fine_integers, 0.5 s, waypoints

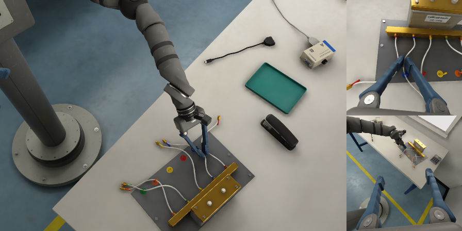R 424 -91 367, 58 54 -61, 80 -53 28, 124. L 832 299 28, 63 -10 -77, -17 -98 -1, 2. Camera 1066 -107 1133, -33 34 -88, 69 73 3
42421,-9087,36716,-22658,-14162,-12954,12400,83226,29890,2787,28942,-2571,10529,210

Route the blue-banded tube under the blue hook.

42502,-9103,36684,-22653,-14158,-12948,12400,83582,29356,3172,29399,-2656,9066,20
